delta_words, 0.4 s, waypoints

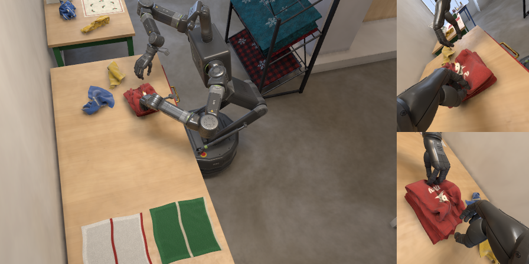R -232 1482 1584, -5 100 -7, -65 -9 -76, 35, tips 15 21 124, 21 71 125, 4 72 125, -13 73 122, -28 75 110. L -186 1538 1375, -5 99 10, 46 11 -88, 0, tips 18 -51 120, 29 -56 125, 5 -54 124, -12 -51 121, -27 -53 110. Base. Camera 2383, 5 78 62, 100 -6 0

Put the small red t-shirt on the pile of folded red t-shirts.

R right 23 down 5 near 22 cw 29 tipleft 1 close 1t500501500i500499500m500499500r500499500l500500500 L right 0t502478486i490520490m500507497r500500500l500499500 B500500500
